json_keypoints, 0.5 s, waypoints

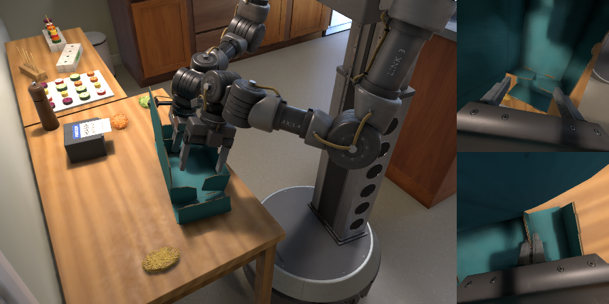R 476 -105 23, 30 -2 -95, -7 -100 0, 2. L 453 84 97, 35 13 -93, -94 8 -34, 87. Base. Camera 625 727 707, -27 -71 -65, -93 37 -2
{"right": {"points": [440.7, -102.9, 137.1, 477.1, -94.2, 22.5, 475.7, -116.5, 22.5]}, "left": {"points": [410.7, 68.5, 208.7, 402.8, 88.3, 79.1, 502.6, 79.4, 115.5]}, "base": [0.0, 0.0, 0.000]}

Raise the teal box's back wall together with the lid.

{"right": {"points": [441.7, -103.7, 132.2, 477.4, -94.3, 17.4, 475.8, -118.7, 17.5]}, "left": {"points": [451.6, 80.8, 195.0, 404.0, 100.9, 74.3, 510.1, 92.3, 78.0]}}
